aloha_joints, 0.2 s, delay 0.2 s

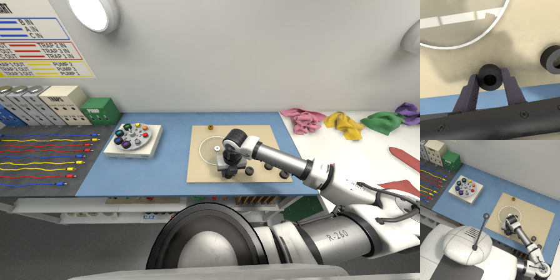R joints 87 92 -99 140 -96 83 -131, 533 -95 26, -1 0 -100, 7 -100 0, 37. Torso joints 633. Base. Head -2 50. Camera 247 -3 600, 64 -2 -76, -3 -100 0
[1.524, 1.599, -1.731, 2.446, -1.674, 1.453, -2.288, 0.33, 0.633, 0.000, 0.000, 0.000, -0.033, 0.870]

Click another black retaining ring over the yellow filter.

[1.445, 1.624, -1.656, 2.432, -1.598, 1.482, -2.210, 0.21, 0.633, 0.000, 0.000, 0.000, -0.032, 0.869]
